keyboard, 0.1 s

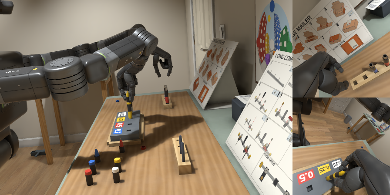R -90 250 1033, 0 100 0, -63 0 78, 11, tips 15 29 124, 15 66 126, 6 43 74, -10 40 66, -21 39 59. L 58 232 1351, 0 100 0, -100 0 0, 13, tips 15 -27 125, 15 -67 125, 6 -43 74, -10 -40 66, -21 -39 60. Base. Camera 371, -2 24 97, 100 10 0

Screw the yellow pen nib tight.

R> e1 x6 thumb 1 2 0 index 1 -3 1 L> x1
